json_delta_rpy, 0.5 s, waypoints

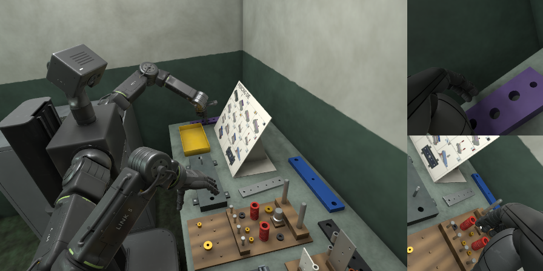R 356 -310 209, 0 0 -100, 91 42 0, 81, tips 13 -10 103, 18 89 104, 3 90 105, -11 90 102, -24 88 86. L 523 451 19, 14 1 -99, 1 -100 -1, 63, tips 13 -2 105, 20 -78 105, 5 -77 105, -8 -34 56, -17 -33 50. Base. Camera 337 -745 680, 11 83 -54, 98 -19 -9

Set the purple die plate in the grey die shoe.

{"right": {"position": {"x": -0.2, "y": 0.0, "z": 0.1}}, "left": {"position": {"x": -0.2, "y": 0.6, "z": -14.8}, "rotation": {"roll": -0.1, "pitch": -0.1, "yaw": 0.0}, "grip": 0.60, "thumb": {"thumb_x": 0.1, "thumb_y": -5.3, "thumb_z": 0.0}, "index": {"index_x": 0.0, "index_y": 11.4, "index_z": 0.0}, "middle": {"middle_x": 0.0, "middle_y": 9.4, "middle_z": 0.0}, "ring": {"ring_x": -0.1, "ring_y": 0.0, "ring_z": -0.8}, "little": {"little_x": -0.5, "little_y": 0.0, "little_z": -0.1}}}
